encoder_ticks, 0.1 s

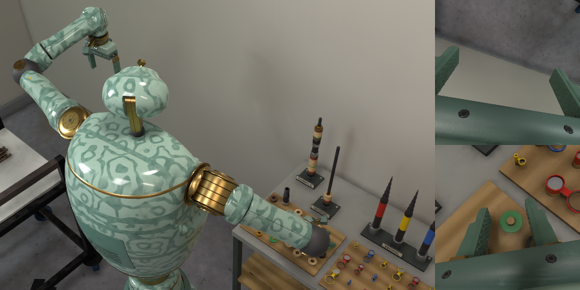R joints 38 57 -87 90 18 -77 -35, 429 -465 57, 55 -54 -64, -70 -72 1, 42. L joints 124 80 -100 103 154 -140 78, 372 459 478, 0 0 -100, 0 100 0, 110. Torso joints 432. Base. Camera -656 -718 1536, 60 40 -69, 55 -84 -1
2485,2691,1058,3069,2256,1167,1653,42,3463,2961,910,3223,3798,459,2935,110,432,0,0,2048

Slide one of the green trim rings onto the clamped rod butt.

2479,2668,1054,3026,2239,1190,1656,42,3463,2961,910,3223,3798,459,2935,110,432,0,0,2048
